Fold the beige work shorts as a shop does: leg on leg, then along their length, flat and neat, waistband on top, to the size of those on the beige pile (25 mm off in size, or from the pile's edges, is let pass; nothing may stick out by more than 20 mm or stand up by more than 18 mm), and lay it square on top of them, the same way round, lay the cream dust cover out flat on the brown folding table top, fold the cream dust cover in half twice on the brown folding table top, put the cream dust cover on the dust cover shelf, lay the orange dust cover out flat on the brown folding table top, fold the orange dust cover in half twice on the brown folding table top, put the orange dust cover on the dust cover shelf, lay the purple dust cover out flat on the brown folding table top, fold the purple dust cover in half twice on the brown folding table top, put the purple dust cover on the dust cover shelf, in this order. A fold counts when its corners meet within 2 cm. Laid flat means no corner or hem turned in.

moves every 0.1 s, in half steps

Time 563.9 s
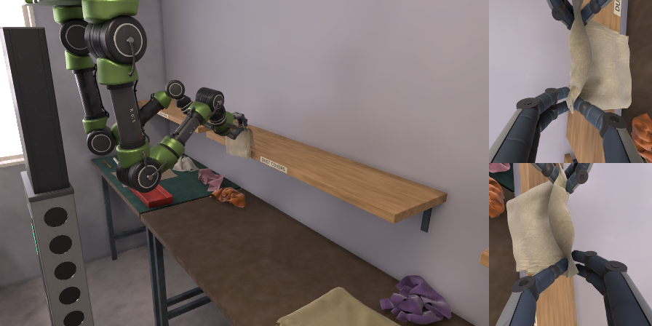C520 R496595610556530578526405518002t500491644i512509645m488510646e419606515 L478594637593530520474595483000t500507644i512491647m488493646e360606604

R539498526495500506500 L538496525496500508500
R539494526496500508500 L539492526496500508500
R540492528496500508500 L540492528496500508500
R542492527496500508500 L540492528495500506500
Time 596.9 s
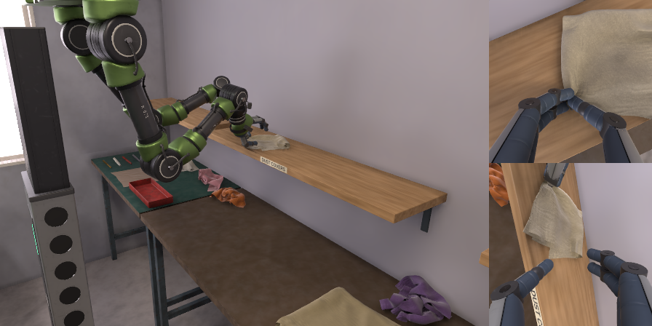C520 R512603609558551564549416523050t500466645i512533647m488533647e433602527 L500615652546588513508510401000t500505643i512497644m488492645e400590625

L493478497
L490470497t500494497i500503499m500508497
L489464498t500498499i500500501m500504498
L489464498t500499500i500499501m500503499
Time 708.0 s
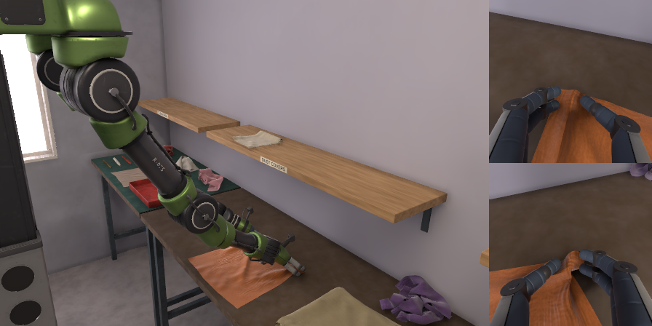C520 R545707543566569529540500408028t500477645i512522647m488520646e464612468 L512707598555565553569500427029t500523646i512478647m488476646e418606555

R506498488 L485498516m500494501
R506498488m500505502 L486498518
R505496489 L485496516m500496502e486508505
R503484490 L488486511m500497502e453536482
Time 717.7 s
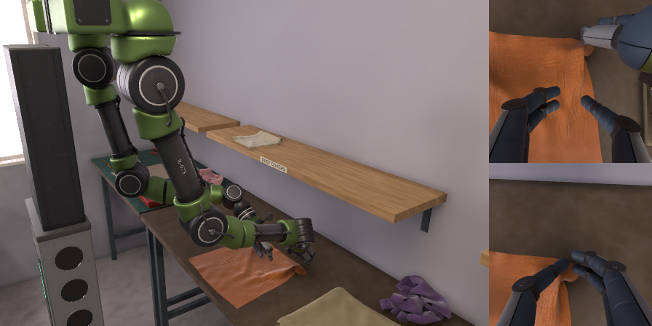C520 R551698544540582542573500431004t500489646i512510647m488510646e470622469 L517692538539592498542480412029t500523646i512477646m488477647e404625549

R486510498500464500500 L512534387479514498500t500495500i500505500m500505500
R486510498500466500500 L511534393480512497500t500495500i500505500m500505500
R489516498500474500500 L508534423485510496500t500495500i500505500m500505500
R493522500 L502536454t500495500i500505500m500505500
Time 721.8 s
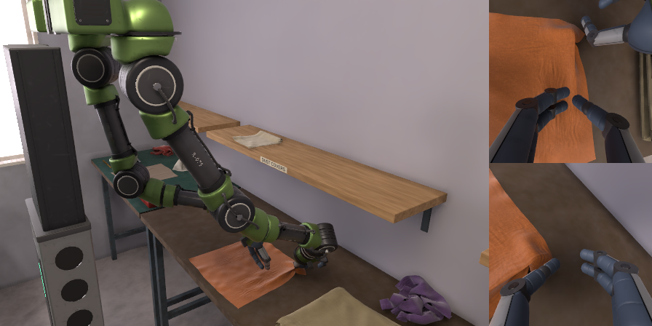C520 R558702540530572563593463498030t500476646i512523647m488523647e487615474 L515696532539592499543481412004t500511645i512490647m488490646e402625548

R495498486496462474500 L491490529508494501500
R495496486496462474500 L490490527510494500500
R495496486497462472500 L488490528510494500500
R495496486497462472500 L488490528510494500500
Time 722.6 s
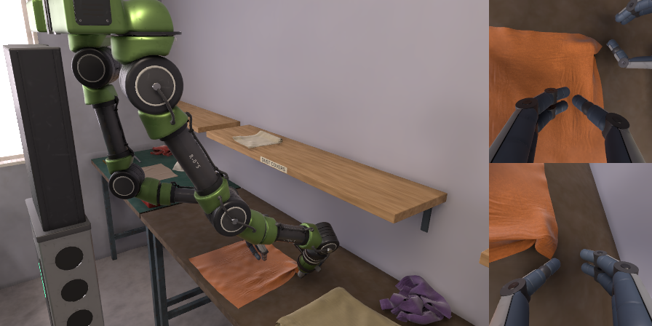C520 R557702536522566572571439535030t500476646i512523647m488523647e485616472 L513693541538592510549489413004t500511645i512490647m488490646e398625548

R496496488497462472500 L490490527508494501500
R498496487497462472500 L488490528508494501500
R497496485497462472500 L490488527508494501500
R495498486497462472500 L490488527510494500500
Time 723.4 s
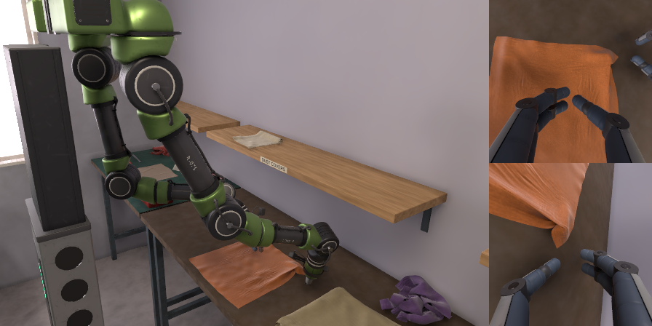C520 R556701532510563577530425558030t500476646i512523647m488523647e482618470 L510690550536591521554498416004t500511645i512490647m488490646e395626548

R497496492499474481500 L492492520506496501500
R496498495499486488500
hold
hold
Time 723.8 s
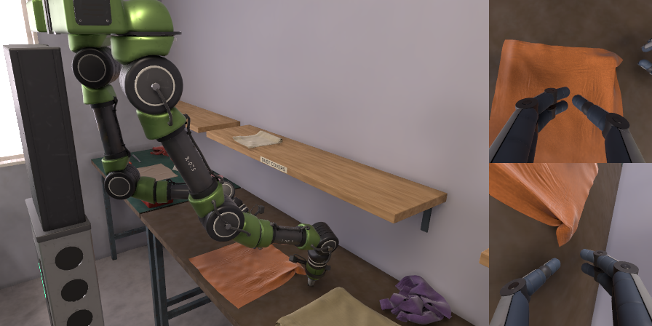C520 R556701531507563577520423561030t500476646i512523647m488523647e481619470 L509689552535591523555500417004t500511645i512490647m488490646e395626548

hold
R480496510495498504500 L516512508490506497500
R462492520489496508500 L535526517479510495500
R448492528484494512500 L552536527471514494500
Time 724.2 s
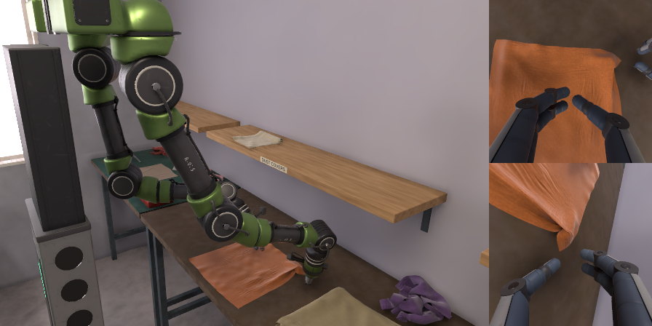C520 R552701533505566575521426564030t500476646i512523647m488523647e480619470 L513692553537592517552495415004t500511645i512490647m488490646e397626549

R443492531482492513500 L558540532468514493500
R442492532482492513500 L561540533467514492500
R443494531483492515500 L557540531470514492500
R456502524 L541534522478510494500
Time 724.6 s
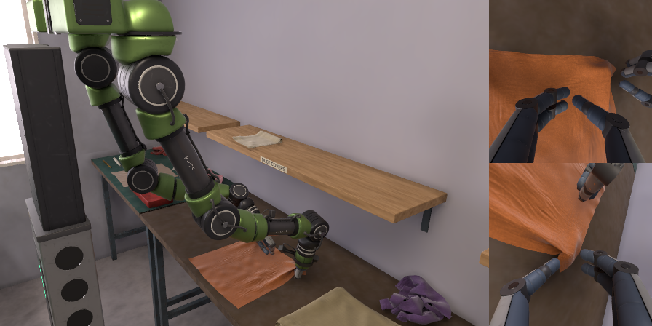C520 R544700538497573568524434571030t500476646i512523647m488523647e478619472 L522699557540592498545478414004t500511645i512490647m488490646e410623554

R472512516 L522530514
R486520508497498502500 L507530507
R491522504 L500530503
R495524504 L498530501
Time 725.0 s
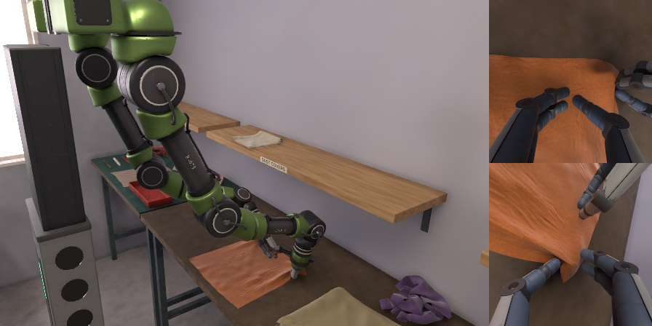C520 R541703539495574567524436573030t500476646i512523647m488523647e478619474 L524704558541591494544475414004t500511645i512490647m488490646e417620556

R497524502 L497528500
R502518499 L498520501
R507510493
R511504487
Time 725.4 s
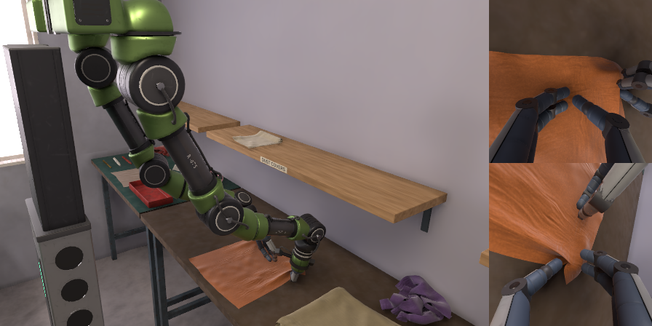C520 R542706539495574567524436573027t500479644i512523647m488523647e480618475 L524707559541591494544475414004t500511645i512490647m488490646e420619557

R514502485t500496501
R514502482t500495501
R514502482t500494502
R514502482t500493502
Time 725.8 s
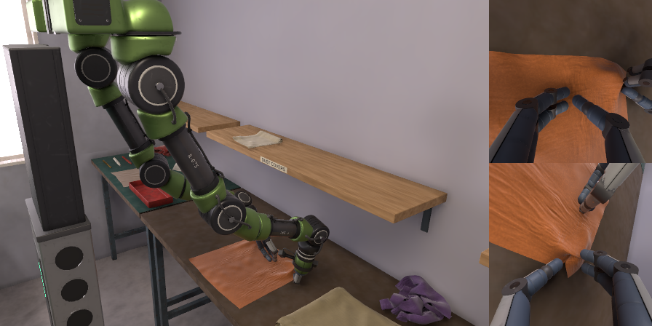C520 R544706537495574567524436573027t500480644i512523647m488523647e482617475 L524707559541591494544475414004t500511645i512490647m488490646e420619557

R514502482t500492502 Lm500499501
R513502483
R513502483t500491502
R514502482t500490502
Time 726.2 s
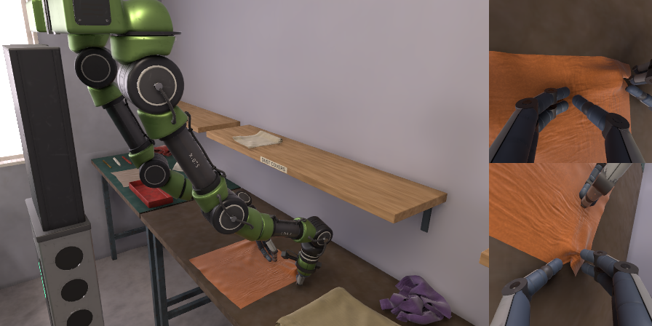C520 R546706535495574567524436573027t500479645i512523647m488523647e483617475 L524707559541591494544475414004t500511645i512490647m488491646e420619557

R514502482
Rt500489502
Rt500489502
Rt500488502 Lm500498501
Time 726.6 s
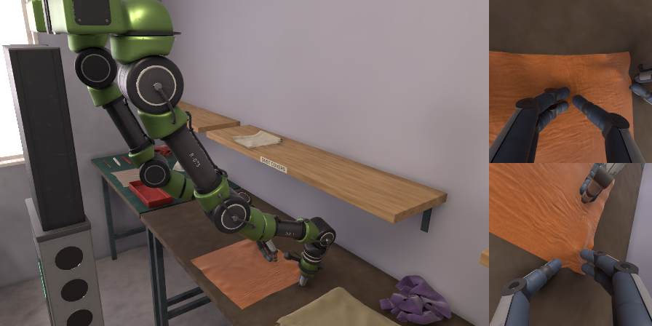C520 R548705533495574567524436573028t500478645i512523647m488523647e485616474 L524707559541591494544475414004t500511645i512490647m488491646e420619557

Rt500488503
hold
Rt500488503
Rt500488502
Rt500487502 Lm500497501
R498490494t500478501i500508500m500508500 L499484498t500508500i500491500m500488501
R501462492t500471500i500513500m500512500 L499456498t500517500i500483500m500477500
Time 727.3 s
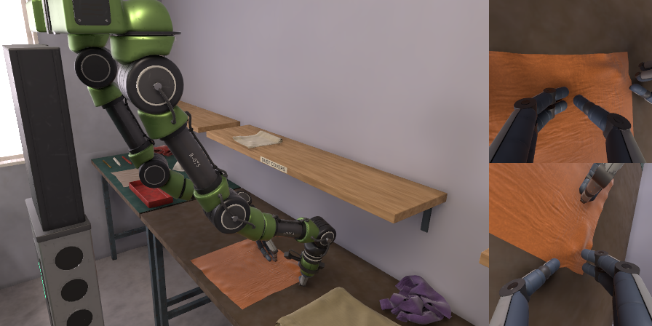C520 R548704533495574567524436573037t500472646i512526647m488527647e485616474 L524706559541591494544475414013t500515645i512486647m488485647e420619557

R493448487498508501500t500470499 L500442503t500523500i500479500m500470499
R480450482496520505500t500476499 L497444507503498500500t500518500i500481500m500482499
R465460479494534509500t500490499 L495458511507496503500m500492500
R459470478493540510500t500510500 L495468514510496503500m500499500
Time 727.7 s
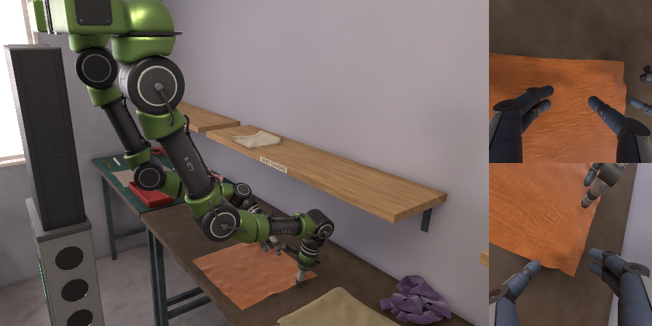C520 R546697530500576565534438571072t500446645i512535647m488535647e478620471 L524698560541591496545477414054t500536645i512466647m488463647e415621556

R456476477491544511500t500516501 L496472515510496503500m500501500
R458478479491544511500t500515501 L495474516511494505500
R458478479491546511500t500508500 L495476516511494505500
R456478477491546511500 L496476515511494505500
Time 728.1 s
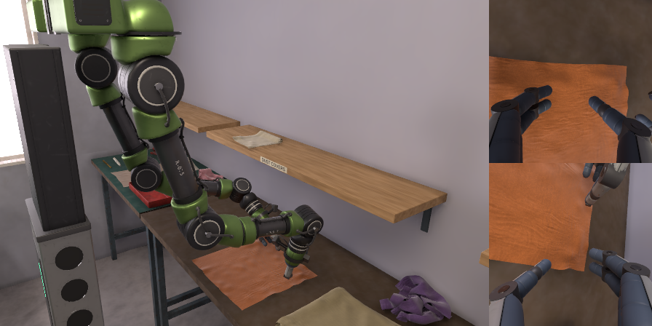C520 R540694527511579560554444563056t500463646i512535647m488535647e468623467 L523694562538592503548483414055t500536645i512465647m488464646e413622555

R456478477491546511500 L496476515510496503500
R456478477491544511500 L496474515510496503500
R458478479491544511500 L495474514510496503500
R456478480491544511500 L496474515511494505500
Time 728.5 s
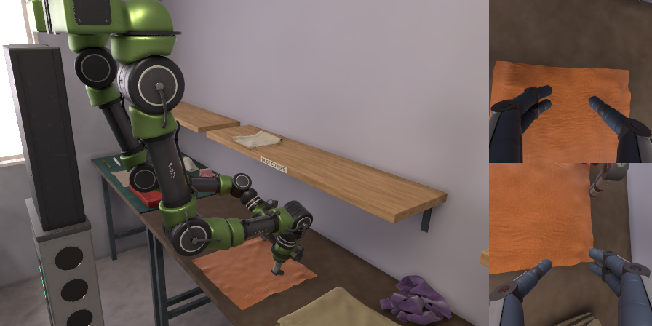C520 R533691523520583552571451550055t500463645i512535647m488535647e460625463 L523690565537593508550488414055t500536645i512465647m488464646e412622555

R458478479491546511500 L496476515511494505500
R456478477491546511500 L496476515511494505500
R456480477491546511500 L495476516511496505500
R456480480492544513500 L495476516511496505500
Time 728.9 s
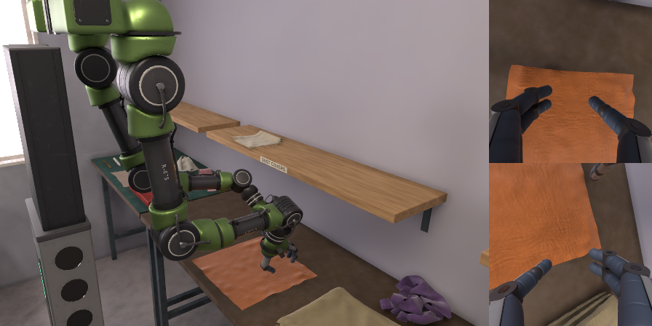C520 R527688520527587542585458533055t500463645i512535647m488535647e453626460 L523687568534593515553494415055t500536645i512465647m488464646e411623554

R456480480492544513500 L495474516510496503500
R458480479491546511500 L496476515510494503500
R452482485492546513500 L497480512508496504500
R443486497496548515500
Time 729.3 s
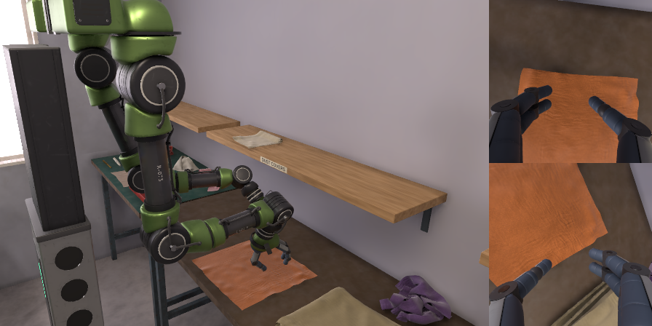C520 R520685517530590531593465512055t500463645i512535647m488535647e447626457 L522684570532593520555499416055t500536645i512465647m488464646e411623554

R434490508502548516500 L498492504
R429492514505550516500
R427494516505550516500
R426494517505550516500
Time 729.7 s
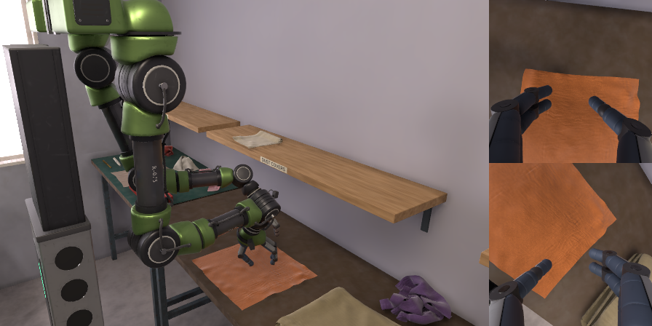C520 R510684519529593524595473486055t500463645i512535647m488535647e441626452 L522683570531593520555500416055t500536645i512465647m488464646e411623554

R427494518505550516500
R427494518507550517500
R428494520507550517500
R427494518507550517500
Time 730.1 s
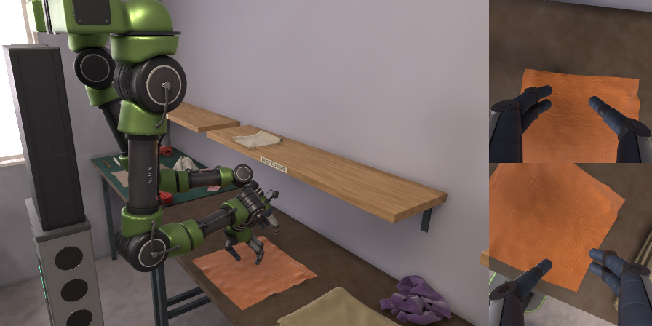C520 R499683522527595519590483460055t500463645i512535647m488535647e436625447 L522683570531593520555500416055t500536645i512465647m488464646e411623554

R427494518506550515500
R427496518505550516500
R427494518506550518500
R427494518507550517500
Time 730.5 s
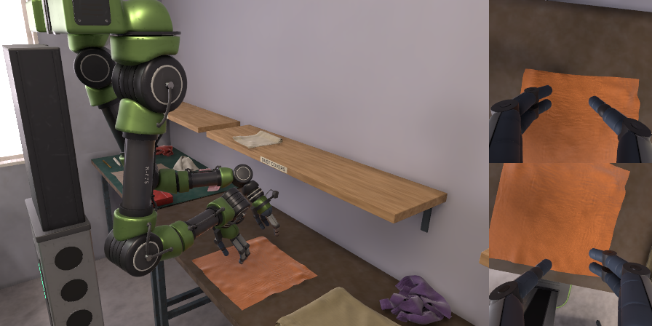C520 R487682525523596514576491436055t500463645i512535647m488535647e433624441 L522683570531593520555500416055t500536645i512465647m488464646e411623554

R427494518507550517500
R425496520506550515500
R437496516505542514500
R458498511504528509500
